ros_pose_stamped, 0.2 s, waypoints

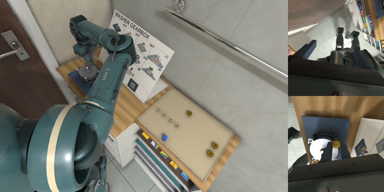R 574 -110 88, 0 0 -100, 86 -51 0, 23. L 241 243 453, 0 0 -100, 0 -100 0, 110. Base. Camera -56 -344 679, 57 -7 -82, -2 -100 8
right_pose: {position: {x: 0.5735, y: -0.1098, z: 0.0881}, orientation: {x: -0.868, y: -0.496, z: -0.003, w: 0.001}}
right_gripper: {position: 0.0230}
left_pose: {position: {x: 0.2407, y: 0.2430, z: 0.4534}, orientation: {x: 1.000, y: 0.000, z: 0.000, w: 0.000}}
left_gripper: {position: 0.1100}
base: {forward: 0.0000, left: 0.0000, turn_left: 0.000}

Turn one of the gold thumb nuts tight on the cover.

right_pose: {position: {x: 0.5735, y: -0.1099, z: 0.0893}, orientation: {x: -0.868, y: -0.496, z: -0.004, w: 0.002}}
right_gripper: {position: 0.0380}
left_pose: {position: {x: 0.2405, y: 0.2431, z: 0.4534}, orientation: {x: 1.000, y: 0.000, z: 0.000, w: 0.000}}
